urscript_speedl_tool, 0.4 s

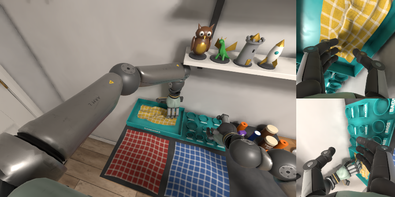R 317 500 344, 17 57 80, -29 81 -51, 49, tips 0 -34 145, 23 33 147, 0 33 147, -23 33 147. L 138 608 509, 0 100 1, -3 -1 100, 33, tips 0 26 145, 23 -25 147, 0 -25 147, -23 -25 147. Base. Camera 651, 0 69 72, 100 0 0

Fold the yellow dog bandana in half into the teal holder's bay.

speedl(in_tool([0.000, 0.000, 0.000, 0.00, 0.00, 0.00]), a=5) # right
rq_move(155) # right
set_thumb([0.000, 0.000, 0.000]) # right
set_index([0.000, 0.000, 0.000]) # right
set_middle([0.000, 0.000, 0.000]) # right
set_ring([0.000, 0.000, 0.000]) # right
speedl(in_tool([-0.001, 0.004, 0.030, 0.05, 0.01, 0.00]), a=5) # left
rq_move(188) # left
set_thumb([0.000, 0.000, 0.000]) # left
set_index([0.000, 0.000, 0.000]) # left
set_middle([0.000, 0.000, 0.000]) # left
set_ring([0.000, 0.000, 0.000]) # left
set_base([0.000, 0.000, 0.000])
